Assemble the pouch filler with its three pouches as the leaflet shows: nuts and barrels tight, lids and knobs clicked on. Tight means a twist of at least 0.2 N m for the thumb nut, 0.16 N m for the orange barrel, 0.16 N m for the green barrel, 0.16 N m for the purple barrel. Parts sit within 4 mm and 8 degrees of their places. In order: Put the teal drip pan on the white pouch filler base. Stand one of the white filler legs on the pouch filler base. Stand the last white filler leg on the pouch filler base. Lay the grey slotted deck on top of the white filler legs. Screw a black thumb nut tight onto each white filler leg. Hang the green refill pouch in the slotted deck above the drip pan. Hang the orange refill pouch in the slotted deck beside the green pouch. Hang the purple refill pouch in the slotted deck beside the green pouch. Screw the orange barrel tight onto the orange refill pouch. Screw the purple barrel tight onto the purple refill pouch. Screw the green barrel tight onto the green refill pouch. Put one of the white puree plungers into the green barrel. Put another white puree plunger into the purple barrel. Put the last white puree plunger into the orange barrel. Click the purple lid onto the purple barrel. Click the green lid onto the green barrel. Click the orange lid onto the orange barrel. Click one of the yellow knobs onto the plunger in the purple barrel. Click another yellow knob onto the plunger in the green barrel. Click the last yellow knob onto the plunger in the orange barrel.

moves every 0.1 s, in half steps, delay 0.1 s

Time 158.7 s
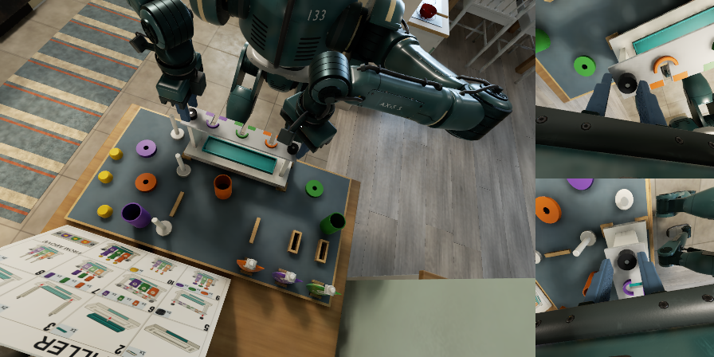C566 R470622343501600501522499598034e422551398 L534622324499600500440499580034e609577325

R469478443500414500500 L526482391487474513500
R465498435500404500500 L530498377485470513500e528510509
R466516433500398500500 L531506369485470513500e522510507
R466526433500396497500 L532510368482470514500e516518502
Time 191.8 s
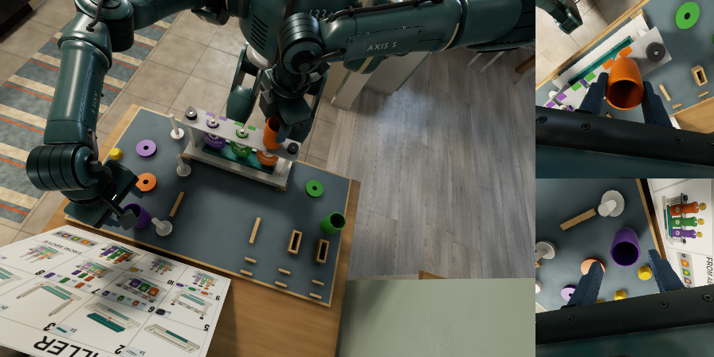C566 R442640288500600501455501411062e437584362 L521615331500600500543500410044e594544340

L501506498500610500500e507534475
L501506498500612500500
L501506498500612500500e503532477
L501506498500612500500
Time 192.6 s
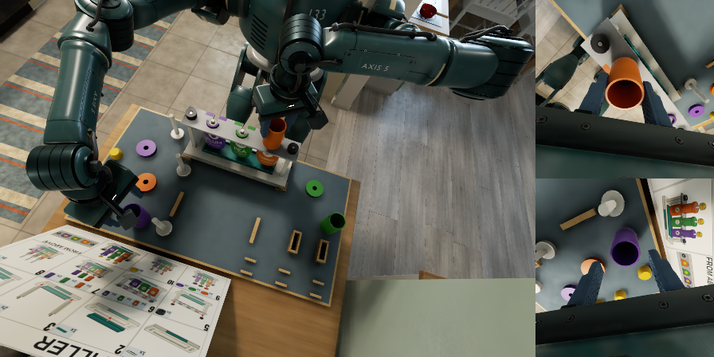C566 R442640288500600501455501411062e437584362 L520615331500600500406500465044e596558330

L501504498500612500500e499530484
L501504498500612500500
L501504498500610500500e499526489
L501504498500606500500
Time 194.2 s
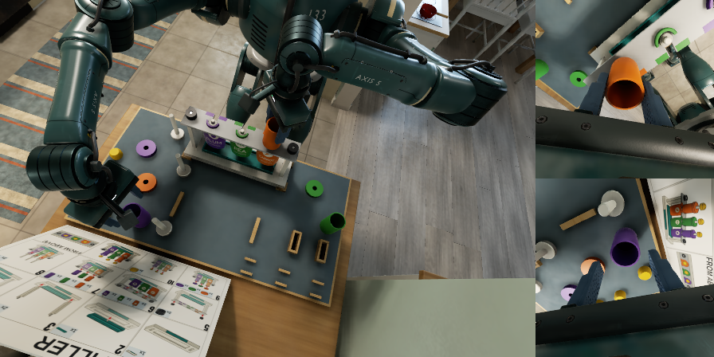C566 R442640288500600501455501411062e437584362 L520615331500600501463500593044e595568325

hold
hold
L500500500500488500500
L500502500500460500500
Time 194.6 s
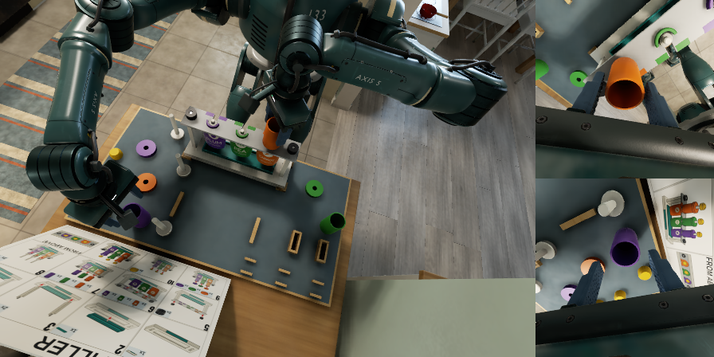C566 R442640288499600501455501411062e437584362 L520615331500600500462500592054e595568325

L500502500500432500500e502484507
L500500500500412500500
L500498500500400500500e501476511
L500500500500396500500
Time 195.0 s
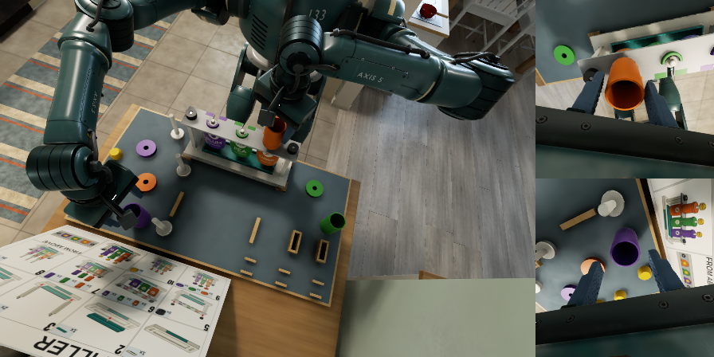C566 R442640288500600501455501411062e437584362 L520615331500600500418500558054e596566326

L500498500500396500500e502472514
L500498500500396500500
L500498500500396500500e501472516
L500500500500396500500
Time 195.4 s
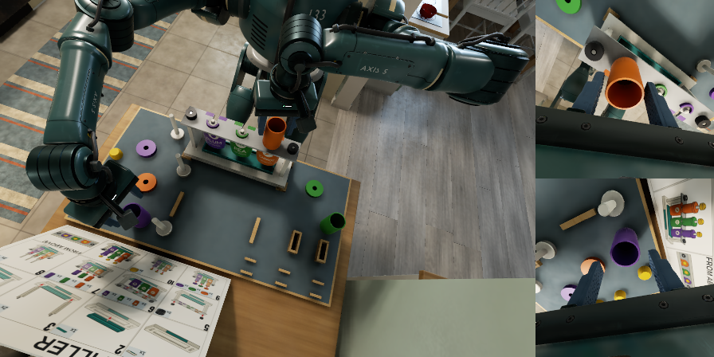C566 R442640288500600501455501411062e437584362 L520615331500600500402500481054e596560329

L500500500500396500500e499472517
L500500500500396500500
L500498500500396500500e497470520
L500500500500396500500
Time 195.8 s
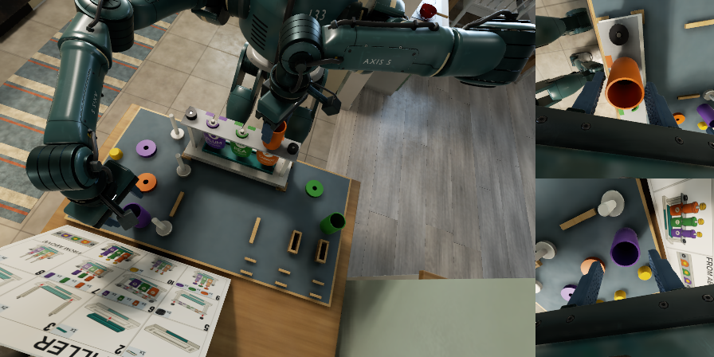C566 R442640288500600501455501411062e437584362 L521615331500600500445500416054e596554332

L500500500500396500500e494470524
L500500500500396500500
L500498500500396500500e493468525
L500500500500396500500
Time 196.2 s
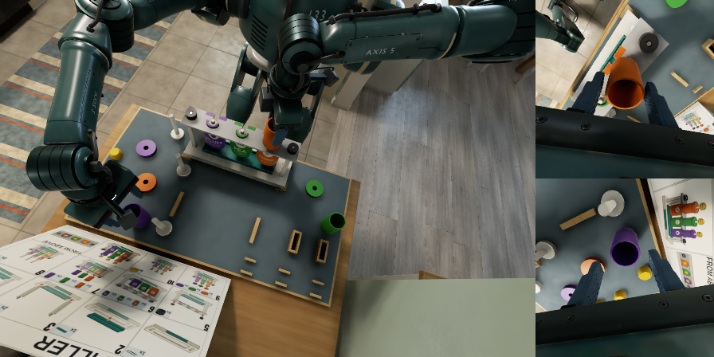C566 R442640288500600501455501411062e437584362 L521615330500600500522500402054e594547337

L499500502500396500500e488468529
L499500502502398501500
L500500500502396501500e496486515
L500500500500396500500e500498503
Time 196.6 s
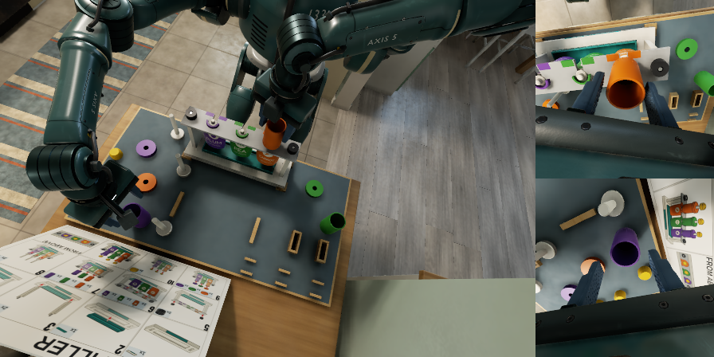C566 R442640288500600501455501411062e437584362 L520615331500600501585500448054e592540343

L500500500500404500500e500500500
L500500500500426500500e502502497
L500500500500450500460
L500500500500476500460
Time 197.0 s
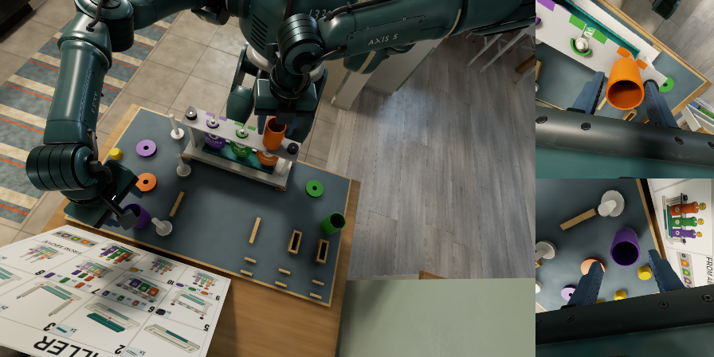C566 R442640288499600501455501411062e437584362 L520615331500600501600500510054e592540344

L500500500500494500460
L500500500500500500460
L500500500500500500490
L500500500500500500490
L500500500500512500490
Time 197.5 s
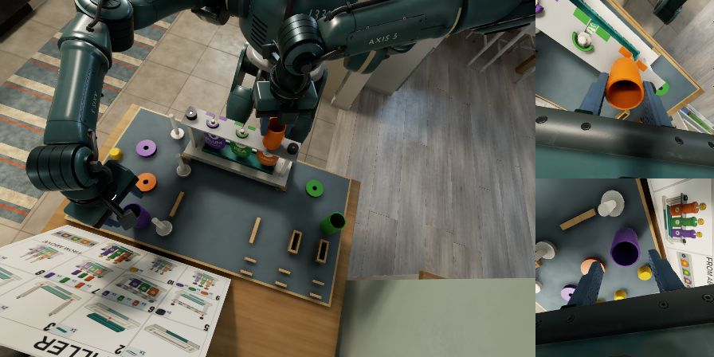C566 R442640288500600501455501411062e437584362 L521615331500600501599500516043e592540344

L500500500500542500500
L500500500500570500500
L500500500500592500500e510530475
L500500500500606500500
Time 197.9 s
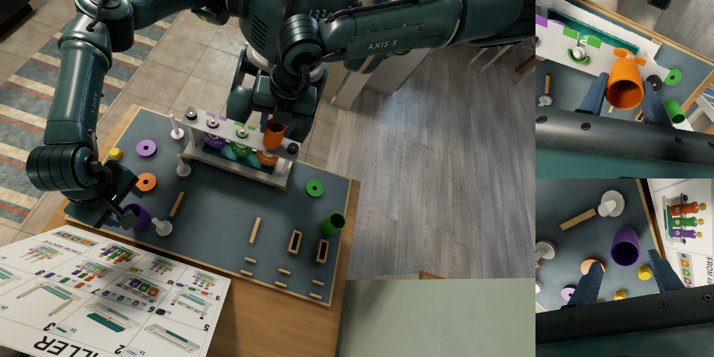C566 R442640288499600501455501411062e437584362 L521615331500600501597500477043e593543341

L500500500500610500500e506532472
L498500499500610500500
L500500500500610500500e504530478
L500500500500610500500
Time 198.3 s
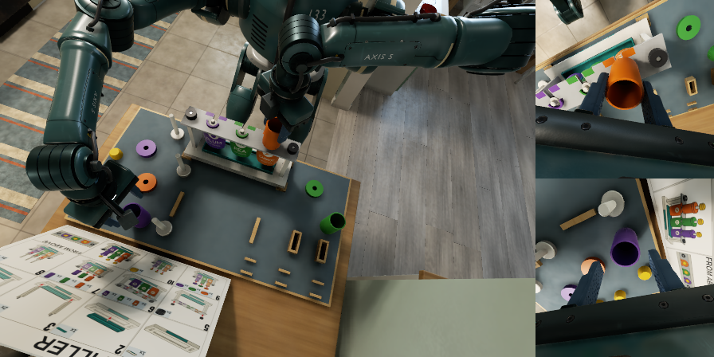C566 R442640288500600501455501411062e437584362 L521615331500600501557500418043e595550335

L500500500500610500500e503530480
L500500500500610500500
L500502500500610500500e501528483
L500502500500610500500
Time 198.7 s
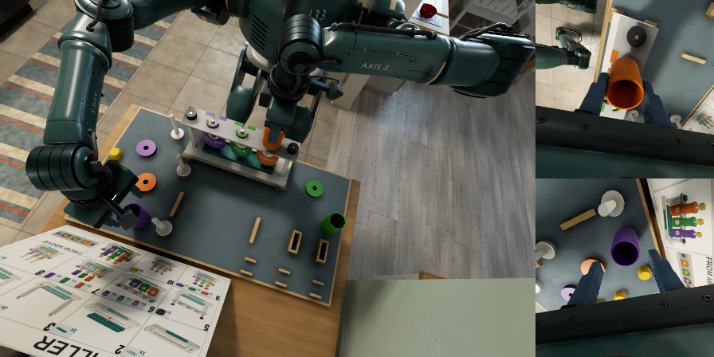C566 R442640288499600501455501411062e437584362 L521615331501600500466501406043e596557330

L500500500500610500500e500524487
L500500500500612500500
L500500500500612500500
L500500500500610500500e499524489
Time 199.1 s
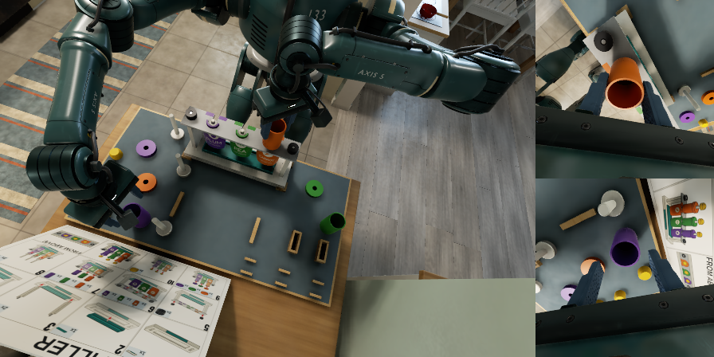C566 R442640288500600501455501411062e437584362 L521615330500600500407500464043e596563327

L500500500500610500500
L500502500500610500500e497522490
L500502500500610500500
L500502500500610500500
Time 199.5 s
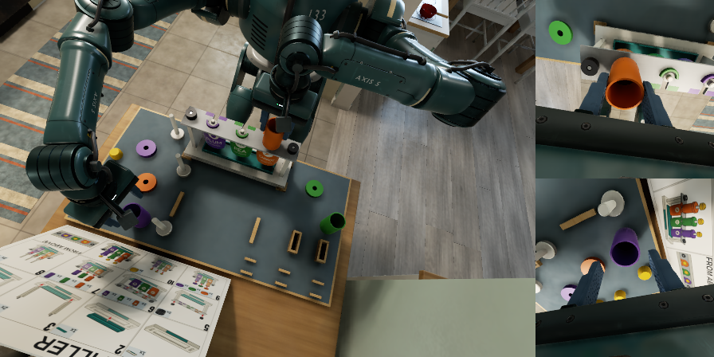C566 R442640288500600501455501411062e437584362 L520615330500600500411500546043e595569324

L500502500500610500500e496522492
L500502500500602500500
L500502500500580500500
L500500500500552500500
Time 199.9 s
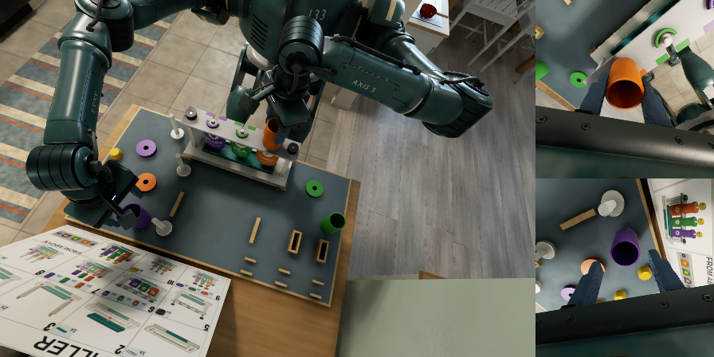C566 R442640288500600501455501411062e437584362 L520615331500600500470500595043e594574322

L500500500500524500500
hold
hold
L500500500500500500511
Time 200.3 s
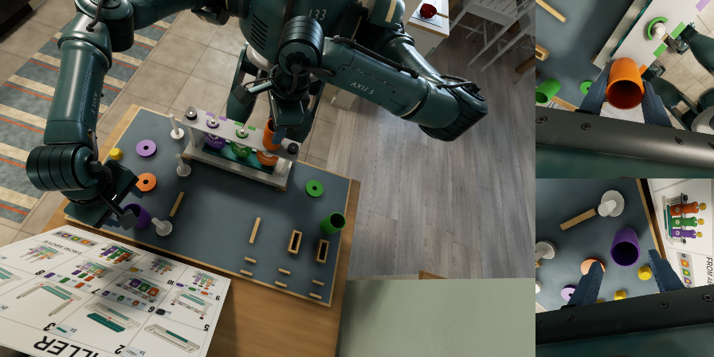C566 R442640288500600501455501411062e437584362 L520615331500600500486500599043e594576322

hold
hold
hold
L500500500500488500500
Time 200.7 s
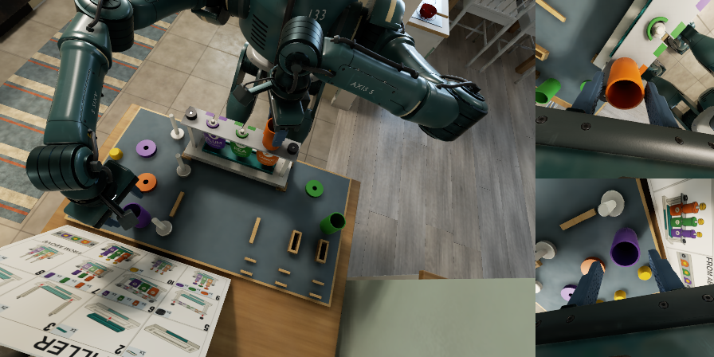C566 R442640288500600501455501411062e437584362 L520615331500600500487500599054e594576322

L500500500500460500500e504486505
L500500500500430500500
L500500500500408500500
L500500500500396500500e507476508
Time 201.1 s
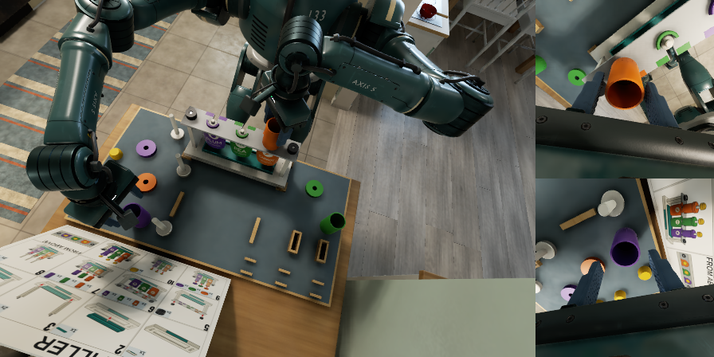C566 R442640288500600501455501411062e437584362 L520615331500600500450500587054e594574323

L500500500500392500500
L500500500500390500500e505476509
L500500500500390500500
L500498500500390500500e504474511
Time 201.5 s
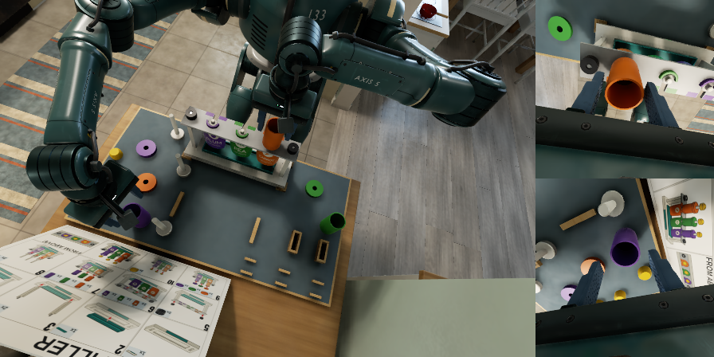C566 R442640288499600501455501411062e437584362 L520616331500600500405500531054e595569324

L502500501500390500500
L500500500500390500500e505472514
L500500500500392500500
L500498500500392500500e501472516
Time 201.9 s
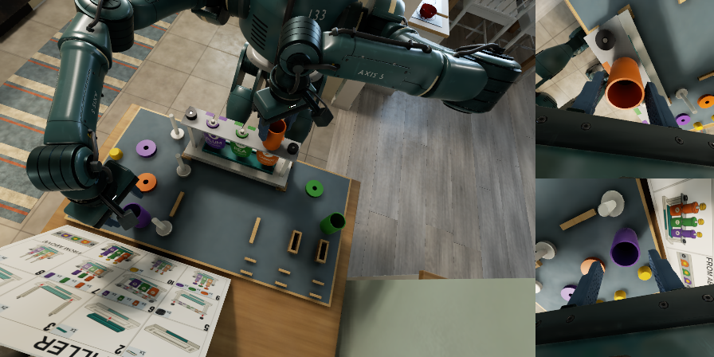C566 R442640288500600501455501411062e437584362 L520616330500600500419500441054e596563327

L500500500500390500500
L500500500500390500500e501472516
L500500500500392500500
L500500500500392500500e498470519
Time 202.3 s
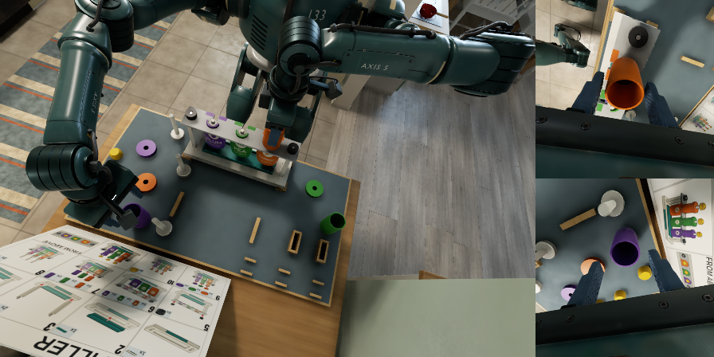C566 R442640288500600501455501411062e437584362 L520615330500600500490500400054e596557330

L500500500500390500500
L499498502500390500500e497468523
L500500500500392500500
L500500500500392500500e495468526
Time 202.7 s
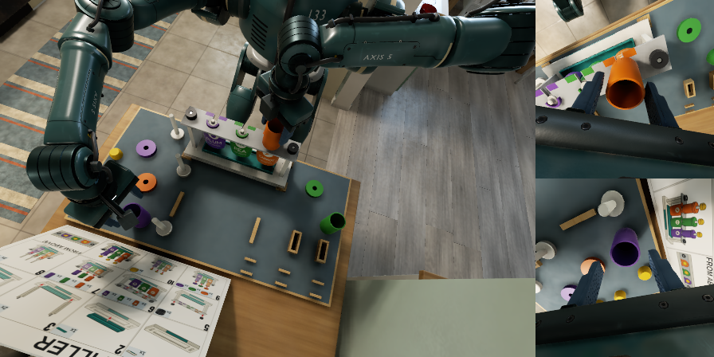C566 R442640288499600501455501411062e437584362 L520615331501600501560500420054e595550335

L500500500500390500500
L500498500500400500500e492470527
L500500500499422502500
L500500500499450502460
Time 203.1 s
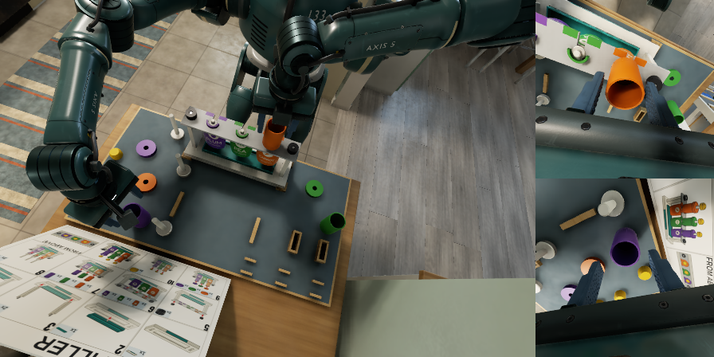C566 R442640288500600501455501411062e437584362 L520615330500600501600500496054e593543341

L500500500500478500460
L500500500500494500460
L500500500500500500460
L500500500500502500490
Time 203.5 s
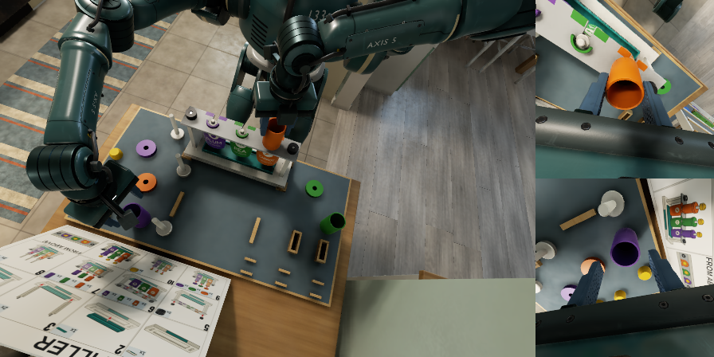C566 R442640288499600501455501411062e437584362 L521615330500600500599500512043e593541342

L500500500500500500490
L500500500500512500490
L500500500500540500500e503510490
L500500500500570500500
L500500500500592500500e507526475
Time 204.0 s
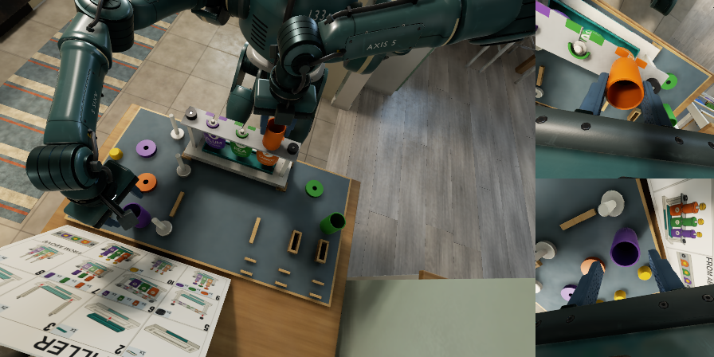C566 R442640288500600501455501411062e437584362 L521615331500600500600500498043e593543341

L500500500500606500500
L500500500500610500500e507532475
L500500500500610500500
L498500499500610500500e502532478
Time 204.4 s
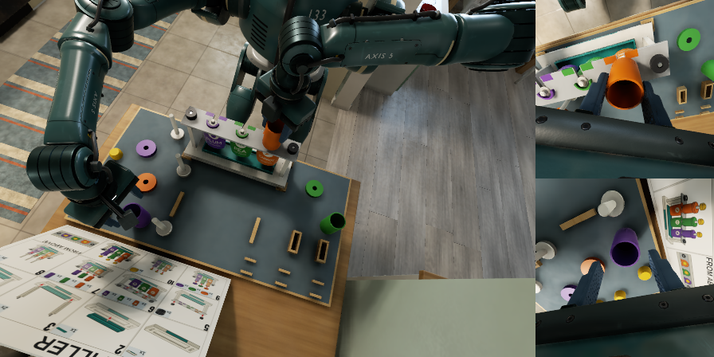C566 R442640288499600501455501411062e437584362 L521616331500600500562500422043e595549336

L498500499500610500500
L500500500500610500500e502528481
L500500500500610500500
L500500500500612500500e499526484
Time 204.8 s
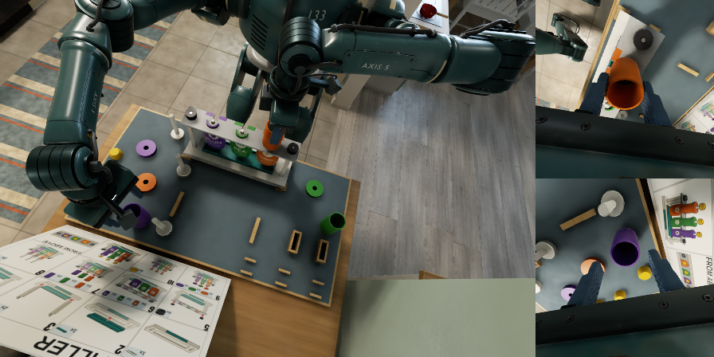C566 R442640288500600501455501411062e437584362 L521616330500600501482501402043e596556331

L500500500500612500500
L500500500500610500500
L500500500500610500500e497524488
L500500500500610500500
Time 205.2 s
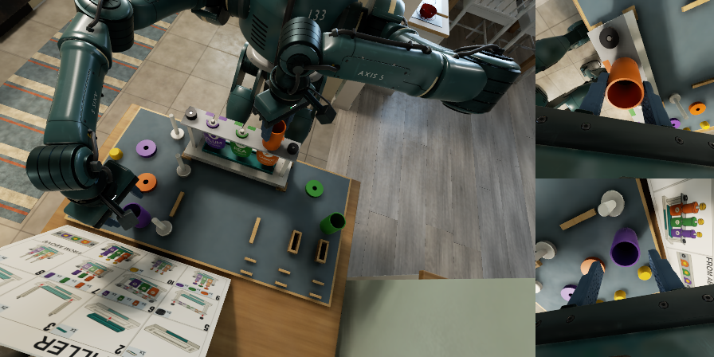C566 R442640288499600501455501411062e437584362 L520616330500600501414501448043e596563327

L500500500500610500500e496524489
L500500500500610500500
L500500500500606500500e496520492
L500500500500594500500
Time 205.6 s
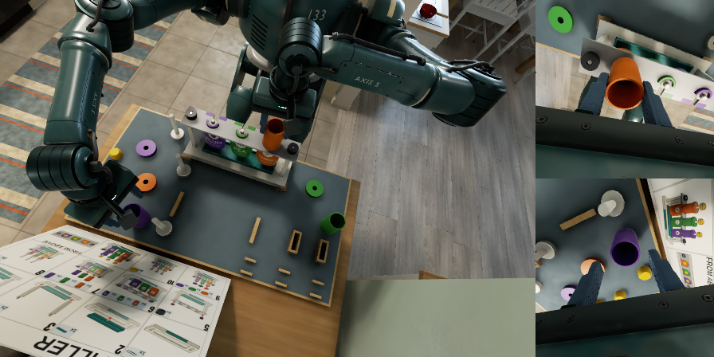C566 R442640288500600501455501411062e437584362 L520616330500600501402500520043e595569325

L500500500500578500500
L500500500500564500500
L500500500500550500500e500506497
L500500500500538500500
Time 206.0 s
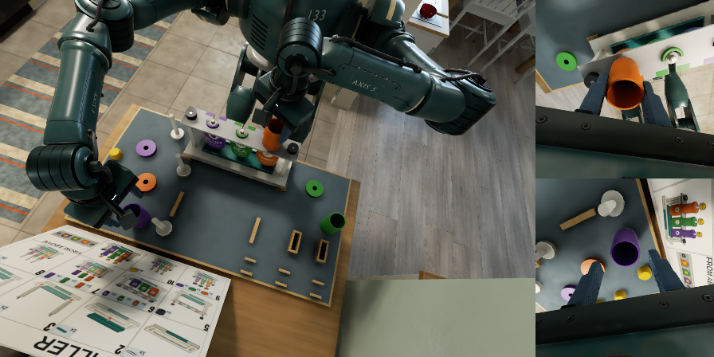C566 R442640288500600501455501411062e437584362 L520616330500600501432500573043e594573323

L500500500500526500500
hold
L502500501500504500500
hold
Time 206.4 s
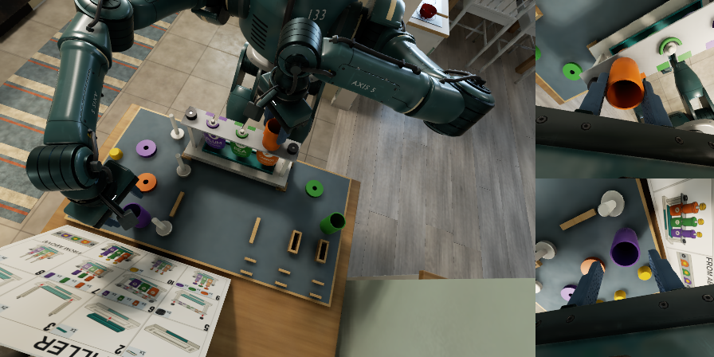C566 R442640288499600501455501411062e437584362 L520616330500600501447500585043e594573323

hold
R500518500497500500500 L500500500
R501536498496500502500
R501544498
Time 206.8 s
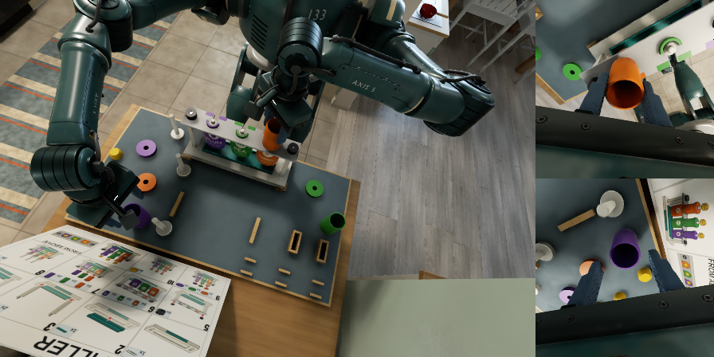C566 R442643288499600500455499411062e437584363 L520616330500600500447500585043e594573323

R501542498
R500534500
R500522500500500500460 L500500500500502500511
R499510502500500500460
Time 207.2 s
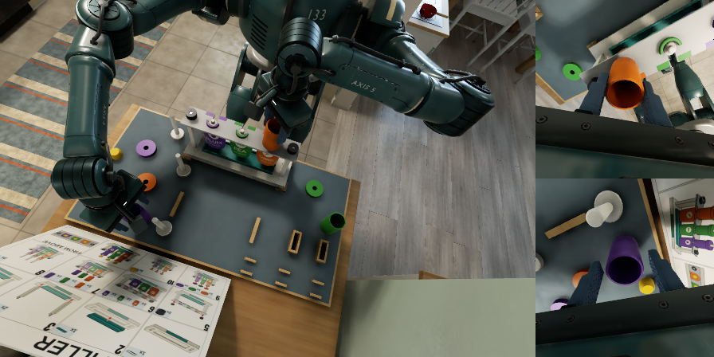C566 R442651287499600499455499411062e436588362 L520616330500600500447500585043e594573323

R500504500499500502460
R498500499499500502460
R498498499500500500460
R500500500500500500490
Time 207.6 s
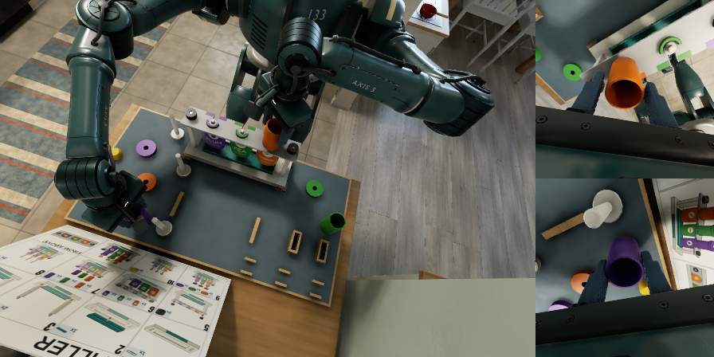C566 R442652287498600499455498411044e435589363 L520616330500600500448500585054e594573323

R502498501500498500490
R502488504500496500490 L500492500
R508476509500488500500 L500480500
R522454524500470500500 L500464497500494500500
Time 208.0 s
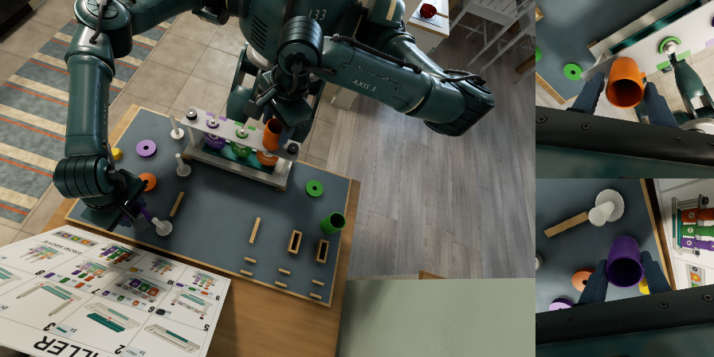C566 R442651288498600499457498410043e435588363 L520615330500600501448500585054e594573323

R535432543500450500500 L500452490500482500500
R547418560501430498500 L504450478500462500500
R557412570503416500500 L507454465500444500508e507470513
R564412575502408501500 L515472451500424500500e515474514
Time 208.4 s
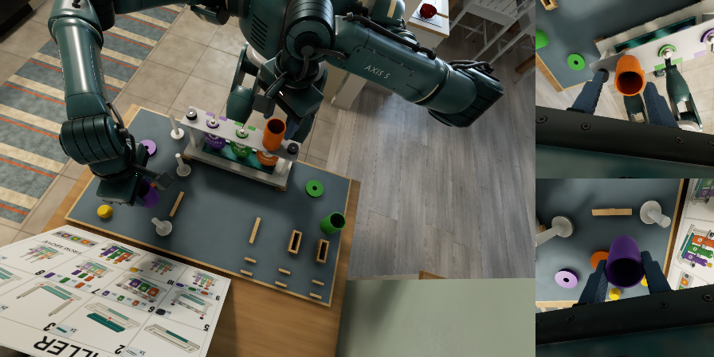C566 R451635298499600498500498400043e428580369 L521605327500600501431500572055e594569324

R565414579503404500500 L524492443498410499500e523486510
R567420583503402500500 L535516439500406500500e532500505
R569426584503398500500 L546538437499404502500e544512502
R572436586503396500500 L558556439498406499500e552520502
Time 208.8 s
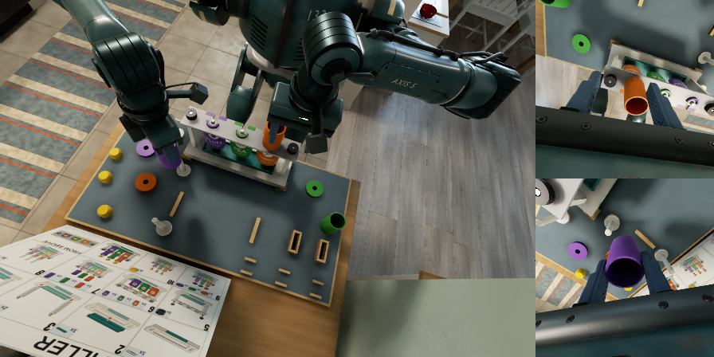C566 R466617316499600498567499426043e423571378 L527605314500600501401500512062e599565326

R572450586503396500500 L565566439498408499500e554528502
R564474580503404500500 L571570441500414500500e558534504
R556496569503416500500 L575570442500418500500e558532510
R540510549503440500500 L580570446500422500500e557534511
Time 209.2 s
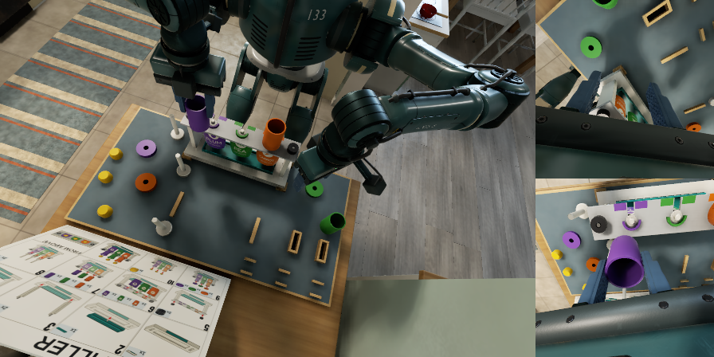C566 R480608334500600499600500492043e422567381 L542620301500600501416500446062e611571327

R525514530503464500500 L580568449498428499500e553532513
R513510513501482498500 L576562455498436499500e543526513
L565552462500448500500
L548536474500464500500
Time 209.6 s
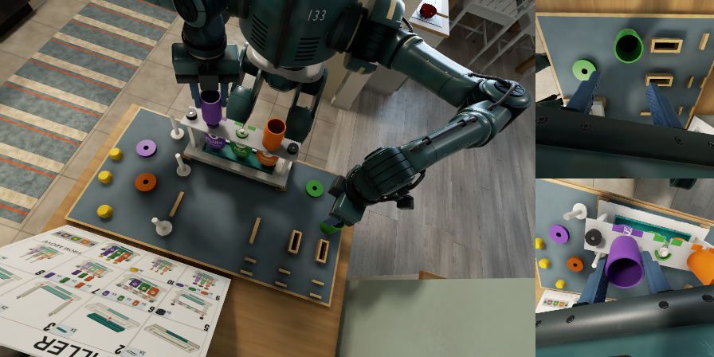C566 R485610340500600500599500516043e422568380 L558633291500600500450501413062e622578330

R500500500 L529522485498478499500
L513508493498490499500
hold
L500500500500500500500
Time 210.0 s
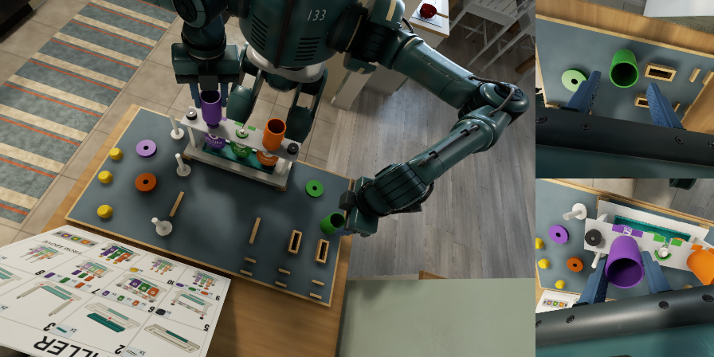C566 R485610340501600500599499516043e422568380 L565638287500600500468500405062e626581332

L500500500
R500502500
R500508500
R500516500
R500518500
R500516500
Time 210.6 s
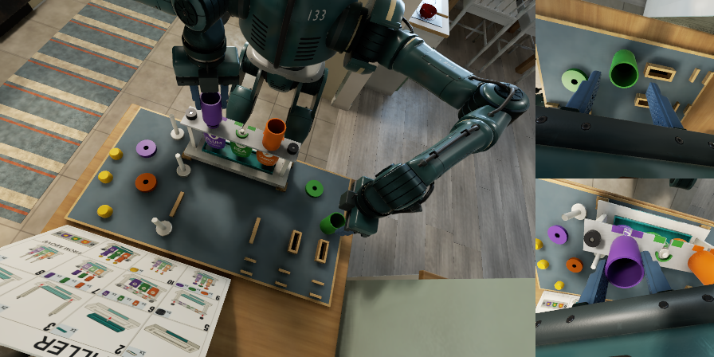C566 R485612340501600500599499516043e422569380 L565638287500600500468500405062e626581332

R500514500
R500512500
R500508500
R500504500
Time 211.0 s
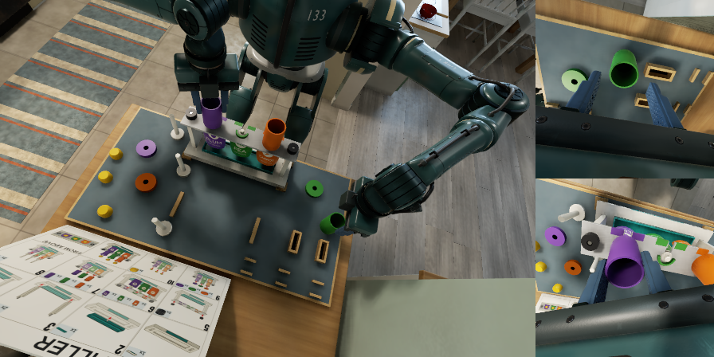C566 R485615340501600500599499516043e421571380 L565638287500600500468500405062e626581332

hold
hold
R500504500500530500500e502488504
R500504500500564500500
R500504500500588500500
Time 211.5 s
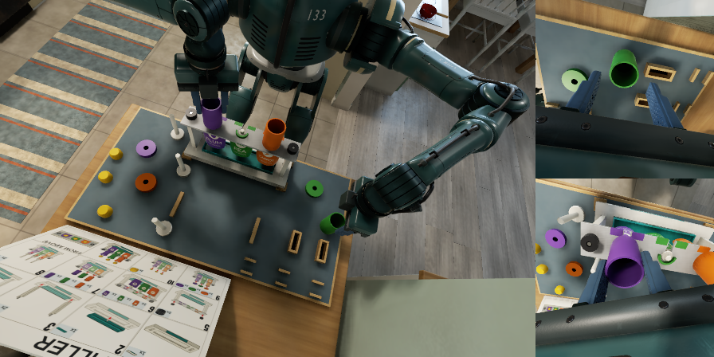C566 R485615340501600500600499507043e421570380 L565638287500600500468500405062e626581332

R500504500499602502500e505478509
R500506500499608502500
R500506500500610500500
R501506498500610500500e508474509
